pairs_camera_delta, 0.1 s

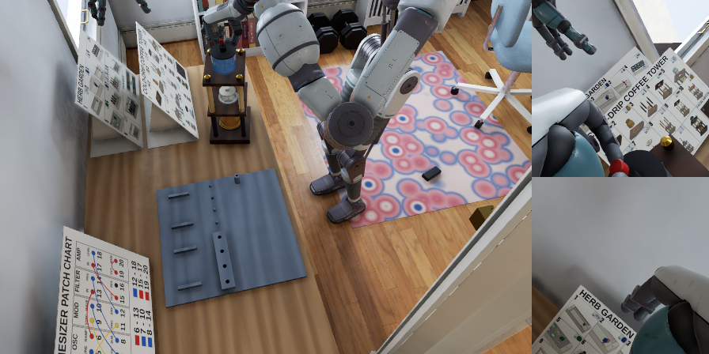R -437 -501 1251, 0 60 80, -91 33 -24, 119, tips 21 -14 152, 30 130 154, 6 130 155. L -141 -417 1288, -6 58 81, 98 17 -4, 3, tips 26 -41 132, 28 -72 135, 9 -56 78. Base. Camera 1162, -1 -60 -80

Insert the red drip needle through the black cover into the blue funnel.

R: position x=+0 y=+0 z=+0 thumb thumb_x=+0 thumb_y=+0 thumb_z=+0 index index_x=+0 index_y=+0 index_z=+0 middle middle_x=+0 middle_y=+0 middle_z=+0 | L: position x=+0 y=+6 z=+8 rotation rx=+0.0 ry=-0.1 rz=+0.0 grip=-3 thumb thumb_x=+3 thumb_y=-14 thumb_z=-6 index index_x=+2 index_y=+14 index_z=-8 middle middle_x=+0 middle_y=+0 middle_z=+0 | base forward=+0 left=+0 turn_left=+0.0
